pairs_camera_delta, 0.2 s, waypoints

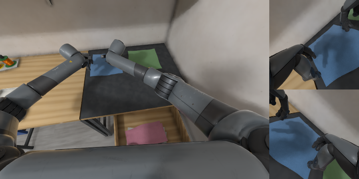R -134 -202 766, 0 54 84, -24 -81 53, 49, tips 16 14 123, 27 79 125, 6 80 125, -13 40 67. L -330 -177 749, 0 53 85, 8 84 -53, 49, tips 16 -14 124, 27 -79 124, 6 -80 125, -13 -40 67. Base. Head -3 57. Camera 1389, 0 -54 -84

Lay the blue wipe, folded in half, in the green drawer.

R: position x=+0 y=+1 z=-3 rotation rx=+0.0 ry=+0.1 rz=-0.1 grip=-1 thumb thumb_x=+0 thumb_y=+0 thumb_z=+0 index index_x=+0 index_y=+0 index_z=+0 middle middle_x=+0 middle_y=-1 middle_z=+0 ring ring_x=+0 ring_y=+0 ring_z=+1 | L: position x=+0 y=+1 z=-2 rotation rx=-0.5 ry=-0.1 rz=+0.0 grip=+1 thumb thumb_x=+0 thumb_y=+0 thumb_z=+0 index index_x=+0 index_y=+0 index_z=+0 middle middle_x=+0 middle_y=+0 middle_z=+0 ring ring_x=+0 ring_y=+0 ring_z=+0 | base forward=+77 left=+0 turn_left=+0.1
